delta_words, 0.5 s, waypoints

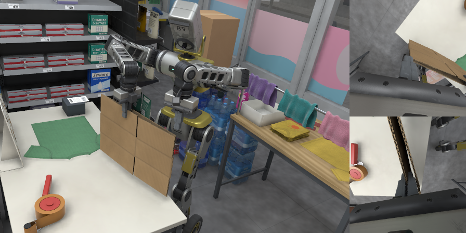R -134 641 1208, -3 100 3, 69 0 72, 3. L 77 558 1005, 0 100 0, -88 0 48, 0. Base. Camera 956, 5 46 89, 99 -12 0

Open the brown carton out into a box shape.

R up 1 away 1 tipaway 0 open 1 L away 1 B612500501
